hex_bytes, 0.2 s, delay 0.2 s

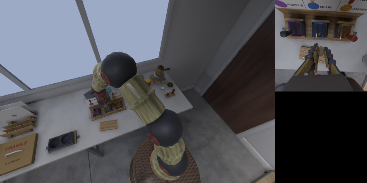R -247 828 444, 1 100 -1, 89 0 45, 16. Base. Camera 1807, 0 80 60, 100 0 0

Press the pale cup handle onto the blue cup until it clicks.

8957EC7F17FC7FE848EF2800800800
